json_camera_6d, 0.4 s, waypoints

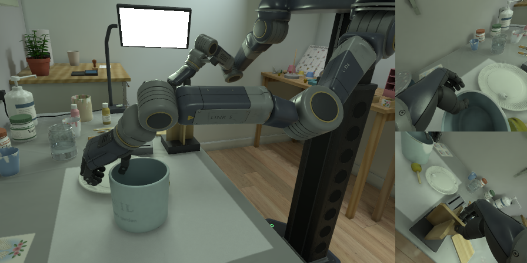R -71 -110 1010, -7 91 42, -85 16 -50, 4, tips 17 37 125, 21 57 126, 4 55 126, -13 52 122, -28 52 109. L -196 87 606, -6 70 72, 100 2 7, 29, tips 15 -25 124, 21 -69 125, 4 -69 125, -12 -70 122, -28 -72 109. Base. Camera 1196, 5 -93 -37
{"right": {"position": [-0.071, -0.110, 1.010], "rotation": [0.519, 0.390, -0.761, -0.852, 0.165, -0.497], "gripper": 0.004, "thumb": [0.017, 0.037, 0.125], "index": [0.021, 0.057, 0.126], "middle": [0.004, 0.055, 0.126], "ring": [-0.013, 0.052, 0.122], "little": [-0.028, 0.052, 0.109]}, "left": {"position": [-0.196, 0.087, 0.606], "rotation": [-0.034, -0.718, 0.695, 0.997, 0.020, 0.070], "gripper": 0.029, "thumb": [0.015, -0.025, 0.124], "index": [0.021, -0.069, 0.125], "middle": [0.004, -0.069, 0.125], "ring": [-0.012, -0.070, 0.122], "little": [-0.028, -0.072, 0.109]}, "base": [0.000, 0.000, 0.000]}

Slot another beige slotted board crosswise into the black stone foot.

{"right": {"position": [-0.069, -0.143, 0.997], "rotation": [0.519, 0.390, -0.761, -0.852, 0.164, -0.497], "gripper": 0.019, "thumb": [0.016, 0.029, 0.125], "index": [0.021, 0.065, 0.126], "middle": [0.004, 0.064, 0.125], "ring": [-0.013, 0.064, 0.122], "little": [-0.028, 0.063, 0.109]}, "left": {"position": [-0.198, 0.120, 0.618], "rotation": [-0.035, -0.718, 0.695, 0.997, 0.020, 0.072], "gripper": 0.030, "thumb": [0.015, -0.025, 0.124], "index": [0.021, -0.070, 0.125], "middle": [0.004, -0.069, 0.125], "ring": [-0.012, -0.070, 0.122], "little": [-0.028, -0.072, 0.109]}, "base": [0.000, 0.000, 0.000]}
